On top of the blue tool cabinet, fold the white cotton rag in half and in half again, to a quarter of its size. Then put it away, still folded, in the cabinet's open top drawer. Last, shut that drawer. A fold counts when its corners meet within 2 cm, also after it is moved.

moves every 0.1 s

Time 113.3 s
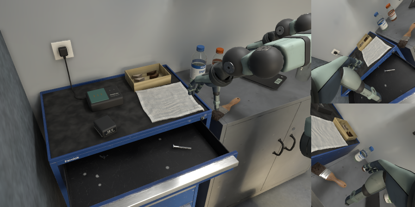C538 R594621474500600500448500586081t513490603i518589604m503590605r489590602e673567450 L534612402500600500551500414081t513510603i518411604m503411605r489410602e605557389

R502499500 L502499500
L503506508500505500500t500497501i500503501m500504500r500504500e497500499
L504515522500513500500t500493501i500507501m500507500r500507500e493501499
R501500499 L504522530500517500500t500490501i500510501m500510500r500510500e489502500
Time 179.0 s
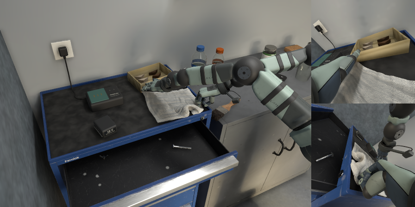C538 R545667459473596501404473505000t518537568i514543605m505536562r492534556e649604462 L502664484516590540589505454023t546413563i522381583m504374589r485378581e568594413

R505506497500500496500 L511501498501502501500
R506505497500500496500i501495498 L512500501501503501500
R506504495500500496500 L513501502501503501500i500500499m500501500e506499505
R508504494500499495500i501494497 L513501503501504502500i501497496m500497497e506500505
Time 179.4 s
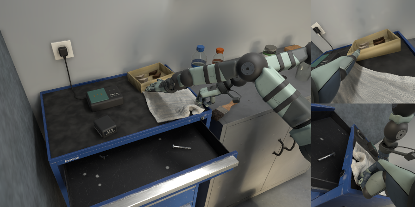C538 R546667458477597501403477505000t518537568i514542605m505536562r492534556e649603461 L507665484516590541586507450021t546413563i522384586m504375591r485378581e571592414

R508504494500499495500i501495498 L511500502e503501504
R508504494499500495500i501496498 L507499501501502500500
R507504494499500495500i501495498 Li500497496m500500499
R505504496i501494498 Lm500499499
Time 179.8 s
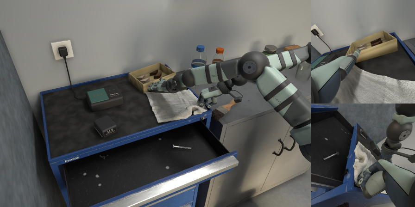C538 R548667457483599501402483505000t518537568i515539603m505536562r492534556e648601460 L509665485517590541585508448023t546413563i522382585m503373589r485378581e572591415

Ri501494498 Lm500499498
Ri501492497
Ri501492496 Lm500498497
Ri501493496 Lm500497496
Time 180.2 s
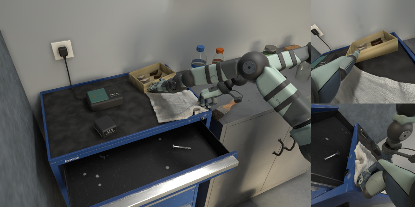C538 R548667457483599501402483505000t518537568i517533601m505536562r492534556e648601460 L509665485517590541585508448023t546413563i522382585m503374589r485378581e572591415

Ri501495497 Lm500497495
Ri500496498 L503499499m501496494
Ri501496498 L504498499m501496494
Ri500498499 Lm500496494
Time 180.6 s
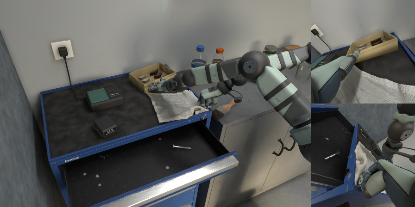C538 R548667457484599501401484505000t518537568i516530600m505536562r492534556e648601460 L509665485517590541585508448023t546413563i522382585m504373588r485378581e573590415

Lm500497494
Ri500499500 Lm500497493
hold
R503504498 L502499500m500498494
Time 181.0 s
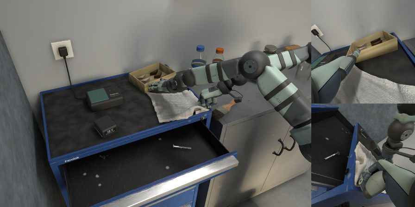C538 R548667457484599501401484505000t518537568i516530600m505536562r492534556e648601460 L510665485517590541585508448024t546413563i522382584m504371584r485378581e573590415

R503506498i500499499 L503499500m500499496
R503509498i500501500 L505499501m500499497
R503511498i500501500 L505499502
R503513498i499502501 L504499503m501499499
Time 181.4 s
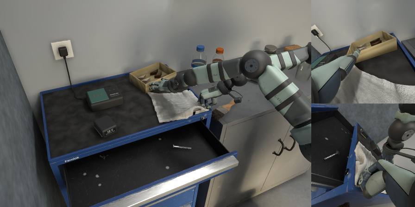C538 R548668457483598501402483505000t518537568i516529599m505536562r492534556e648602460 L511665485517590541585508448024t546413563i522382584m503371581r485378581e573590415

R504516498i499504502 L503500504m501499500
R504517498i498504503 L501501505m501499501
Ri498505503 L499501506m501499501
L497501507m500500501
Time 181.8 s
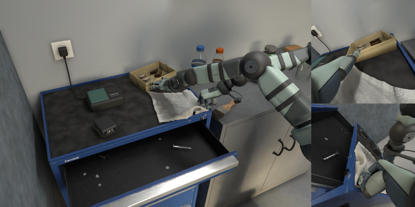C538 R548668457482598501402482505000t518537568i517528599m505536562r492534556e648602459 L511665487516590541585508448025t546413563i522382584m504370582r485378581e573591416

Ri498504502 L497501507m500500501
Ri498506503 L497501507m500500502
Ri497507504 L497501508m500500502
L498500507
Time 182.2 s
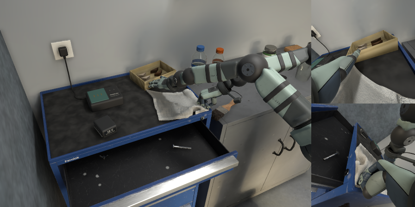C538 R548668457482598501402482505000t518537568i517528598m505536562r492534556e648603459 L510665490516590541585508448025t546413563i522381584m504370584r485378581e572594417

Ri497508504 L499500503500500500500m500501502
R505517498 Lm500501502
Ri496508504 L500501501i500500499m500499500
Ri496509504
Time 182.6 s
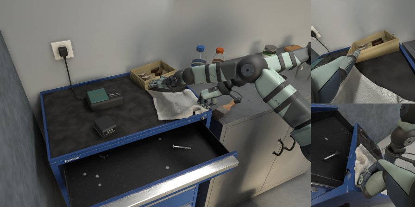C538 R548668457482598501402482505000t518537568i517529598m505536562r492534556e648603459 L509665491516589542585509448024t546413563i522382585m504371586r485378581e572595417

R505514498 L501500500500501499500m500500499
R504507498 L501499499501502497500i500497496m500501500
R504499498i496508504 L501498497502502495500m500499499
R503491498i497506504 L501497496502502494500
